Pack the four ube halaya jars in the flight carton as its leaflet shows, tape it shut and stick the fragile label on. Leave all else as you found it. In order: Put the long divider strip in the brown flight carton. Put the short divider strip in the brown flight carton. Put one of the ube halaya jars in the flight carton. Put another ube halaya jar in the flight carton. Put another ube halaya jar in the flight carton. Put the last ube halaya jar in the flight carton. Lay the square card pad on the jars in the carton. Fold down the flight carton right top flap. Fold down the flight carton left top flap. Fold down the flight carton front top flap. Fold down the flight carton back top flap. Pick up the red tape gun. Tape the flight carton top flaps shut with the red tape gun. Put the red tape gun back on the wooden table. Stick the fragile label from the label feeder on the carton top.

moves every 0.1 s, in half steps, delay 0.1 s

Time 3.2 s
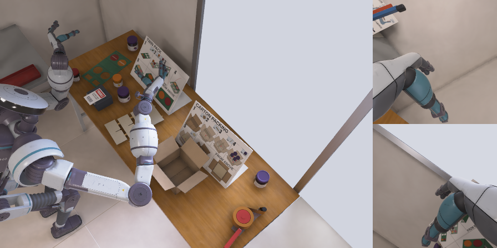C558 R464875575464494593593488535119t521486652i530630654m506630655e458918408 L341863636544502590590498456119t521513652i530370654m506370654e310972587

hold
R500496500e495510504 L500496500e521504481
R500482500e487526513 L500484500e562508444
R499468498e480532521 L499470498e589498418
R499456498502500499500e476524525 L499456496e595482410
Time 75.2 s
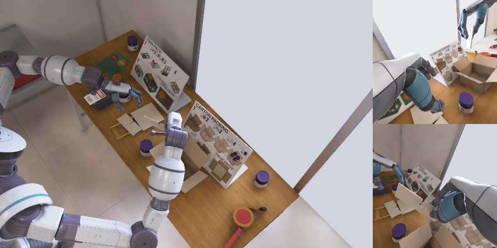C558 R493873473480595524532484593000t522550653i530568654m506567654e468887345 L439893522532591474407524472078t521491653i530393655m506393654e285859558

R539578445483534493500 L489584518514470523500
R540580447482534491500 L490584516512470523500
R540580447482532491500 L489586518512472523500e533516498
R540580447482532491500 L489588518512472523500e539514498
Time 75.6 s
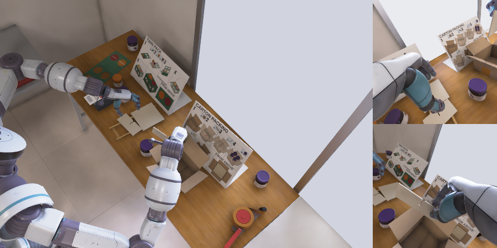C558 R502890461489598515553493585000t522550653i530568654m506567654e466889332 L436911527521597487412513454078t521491653i530393655m506393654e291863558

R540578447482534491500 L490584520511470522500
R540580447482534491500 L489588518512470523500
R540578447482532491500 L490586520512472523500
R537574452485530492500t500514495m501493496e489504474 L491582518511474522500e552522491
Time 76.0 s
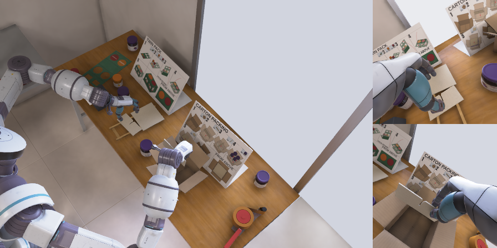C558 R511906449497600504571499570000t522550653i530568654m506567654e463891324 L434929532508600497423504437078t521491653i530393655m506393654e299868557

R524548469490520495500 L495552510509482514500
hold
hold
L497502499
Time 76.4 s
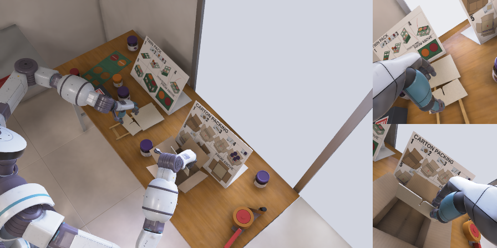C558 R514913445500600500577500563000t522550653i530568654m506567654e462891322 L433935534502600501428503431078t521491653i530393655m506393654e304869556

hold
hold
R502502499 L502502499
hold
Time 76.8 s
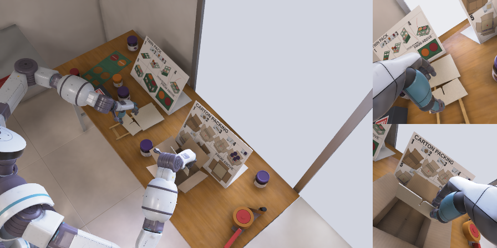C558 R514913445500600500577500563000t522550653i530568654m506567654e462891323 L433935534502600502428502431078t521491653i530393655m506393654e304869556

L500502500
hold
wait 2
R498512501501496497500
R496526501503492497500
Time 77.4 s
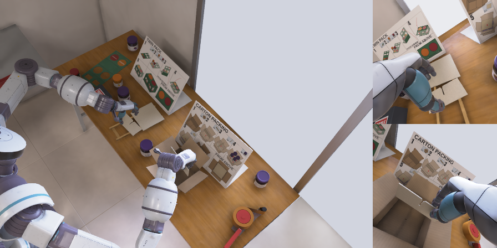C558 R514913445500600500577500564000t522550653i530568654m506567654e462891322 L433936534502600502428502431078t521491653i530393655m506393654e304870556

R494532502504490499500
R496534501504490499500
R499544503502492499500
R498560501
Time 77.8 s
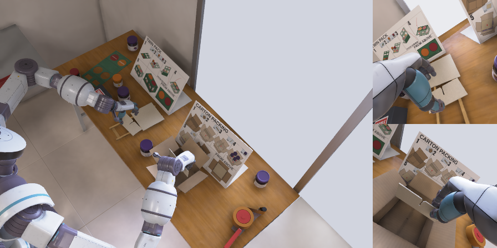C558 R513920446502600502573497569000t522550653i530568654m506567654e460894319 L433936534502600502428502431078t521491653i530393655m506393654e304870556

R498566501
R500568500
R500566500
R500564500e489516493
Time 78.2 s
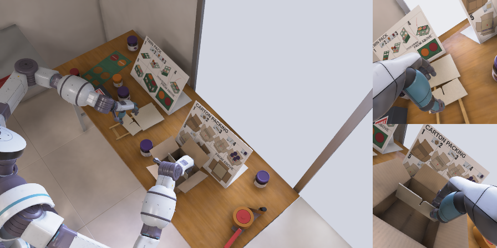C558 R513933446501600502572498569000t522550653i530568654m506567654e457899318 L433936534502600502428502431078t521491653i530393655m506393654e304870556

R500554500
R500540500
R500532500
R500524500
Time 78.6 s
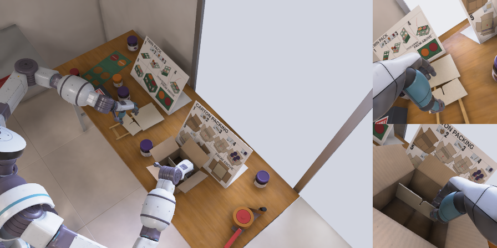C558 R513944446501600502572497569000t522550653i530568654m506567654e456901318 L433936534502600502428502431078t521491653i530393655m506393654e304870556

R500514500
hold
hold
hold
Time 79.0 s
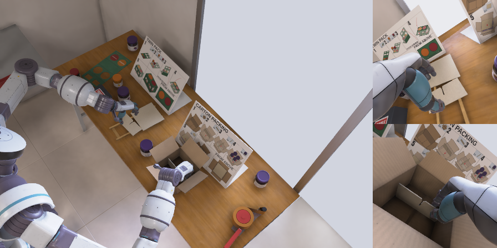C558 R513946446501600502572497569000t522550653i530568654m506567654e455902318 L433936534502600502428502431078t521491653i530393655m506393654e304870556

hold
R500502500
hold
R500502500
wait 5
Rt500507498i499495499m500497499
Rt501500500i500499500m500499500
Rt500499500i500501500m500501500
